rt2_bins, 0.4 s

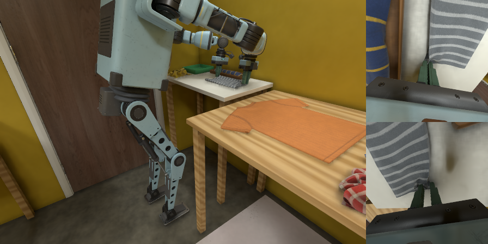R 543 -169 818, -18 1 -98, 98 0 -18, 16. L 548 75 820, -18 1 -98, -98 1 18, 2. Base. Camera -351 -909 1127, 46 77 -44, 84 -54 -6

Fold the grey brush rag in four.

0 128 128 128 128 128 128 218 128 128 128 128 128 128 219 128 128 128
